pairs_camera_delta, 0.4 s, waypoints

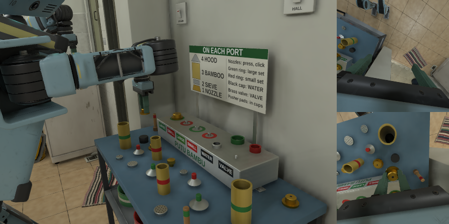R -98 -12 1096, 7 95 30, -46 -24 86, 27. L -441 -224 1187, 7 95 31, -66 -19 73, 110. Base. Camera 463, -7 -95 -30

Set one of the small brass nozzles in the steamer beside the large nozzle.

R: position x=+138 y=-3 z=-21 rotation rx=+0.0 ry=+0.1 rz=-0.2 grip=-27 | L: position x=+0 y=+0 z=+0 | base forward=+0 left=+0 turn_left=+0.0
